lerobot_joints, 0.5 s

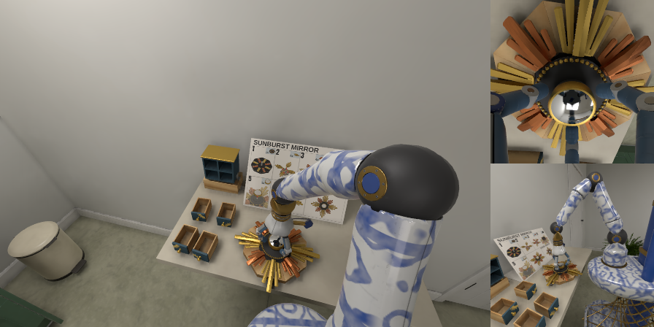R joints 17 21 31 125 -17 38 -120, 413 63 57, -1 0 -100, -83 56 1, 65, tips 0 -41 143, 35 20 143, -35 20 143. Torso joints 501. Base. Camera 26 155 716, 78 4 -63, 5 -100 0
{"j1.pos": 17.0, "j2.pos": 21.1, "j3.pos": 30.8, "j4.pos": 125.4, "j5.pos": -17.1, "j6.pos": 38.2, "j7.pos": -120.0, "grip.pos": 46, "thumb_x.pos": 0.0, "thumb_y.pos": -40.6, "thumb_z.pos": 142.9, "index_x.pos": 35.1, "index_y.pos": 20.1, "index_z.pos": 142.5, "middle_x.pos": -34.9, "middle_y.pos": 19.7, "middle_z.pos": 142.6, "t1.pos": 500.5, "forward.pos": 0.0, "left.pos": 0.0, "turn_left.pos": 0.0}

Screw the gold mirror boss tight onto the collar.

{"j1.pos": 23.1, "j2.pos": 22.6, "j3.pos": 38.0, "j4.pos": 125.6, "j5.pos": -21.8, "j6.pos": 38.7, "j7.pos": -153.4, "grip.pos": 46, "thumb_x.pos": 0.0, "thumb_y.pos": -40.6, "thumb_z.pos": 142.9, "index_x.pos": 35.2, "index_y.pos": 20.1, "index_z.pos": 142.5, "middle_x.pos": -34.8, "middle_y.pos": 19.9, "middle_z.pos": 142.6, "t1.pos": 500.6, "forward.pos": 0.0, "left.pos": 0.1, "turn_left.pos": 0.0}
